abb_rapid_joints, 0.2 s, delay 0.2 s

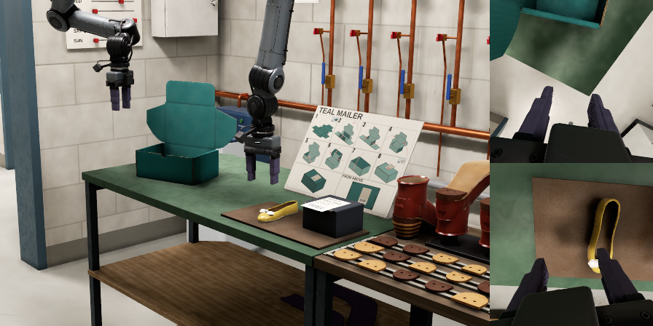R joints -43 75 -54 90 8 -12 84, -45 -526 911, 2 -1 -100, -7 -100 1, 66. L joints 36 40 -93 125 -79 -56 81, 162 150 1037, 0 0 -100, -100 0 0, 47. Torso joints 729. Base. Camera -1771 -1441 1405, 85 48 -23, 49 -87 1
T_ROB_R: MoveAbsJ [-42.7,75.2,-53.6,90.4,8.3,-11.8,83.7], vmax, fine, tool0;
T_ROB_R: g_MoveTo 65.7;
T_ROB_L: MoveAbsJ [36.0,40.0,-93.4,124.8,-79.5,-55.8,80.6], vmax, fine, tool0;
T_ROB_L: g_MoveTo 47.4;
Set_torso [728.7];
Set_base [0.0,0.0,0.0];

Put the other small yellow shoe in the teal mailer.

T_ROB_R: MoveAbsJ [-44.8,73.8,-52.3,80.1,8.1,-1.9,95.1], vmax, fine, tool0;
T_ROB_R: g_MoveTo 68.7;
T_ROB_L: MoveAbsJ [36.1,40.0,-93.4,124.8,-79.5,-55.8,80.7], vmax, fine, tool0;
Set_base [-0.1,-0.2,0.0];
